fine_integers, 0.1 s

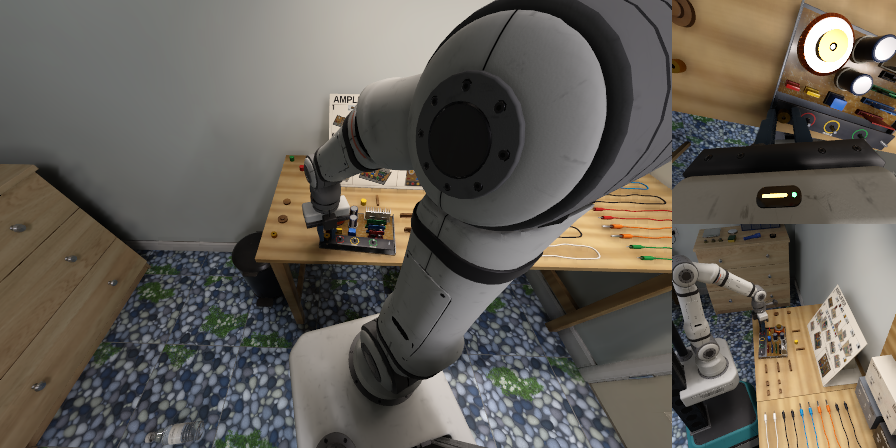R 376 64 45, -1 1 -100, 5 -100 -1, 22. Base. Head -14 50. Camera -2 131 552, 62 -15 -77, -24 -97 0
37598,6404,4539,-31341,-722,93,2176,0,0,0,-2431,8741

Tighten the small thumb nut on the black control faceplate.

37593,6411,4522,-30309,-8161,-15,2176,7,-1,-2,-2423,8741
